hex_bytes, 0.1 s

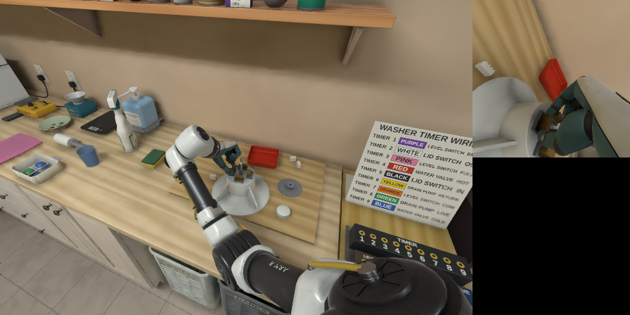R -13 510 545, 47 88 -9, 20 0 98, 12, tips 15 27 125, 15 64 125, 7 43 74, -10 40 66, -21 39 59. Base. Head -35 40. Camera 1537, 0 65 76, 100 0 0

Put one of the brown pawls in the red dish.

7C18277947E48027DFFFF8018117FA8027EB7FF800800800800800800800800800800800800800800
